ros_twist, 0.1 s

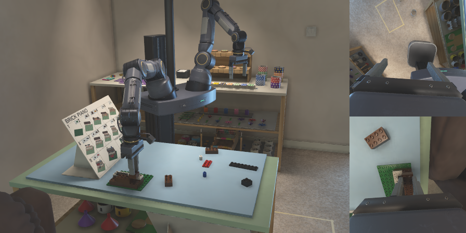R 493 -641 96, 0 0 -100, 49 -87 0, 25. L 272 264 317, 0 0 -100, 0 -100 0, 110. Base. Camera 1549 -1301 719, -73 61 -31, 65 76 -3

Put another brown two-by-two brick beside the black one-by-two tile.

right_twist: {linear: {x: 0.002, y: 0.003, z: -0.017}, angular: {x: 0.00, y: 0.00, z: 0.00}}
right_gripper: {position: 0.014}
left_twist: {linear: {x: 0.000, y: 0.000, z: 0.000}, angular: {x: 0.00, y: 0.00, z: 0.00}}
left_gripper: {position: 0.110}
cmd_vel: {linear: {x: 0.000, y: 0.000}, angular: {z: 0.00}}
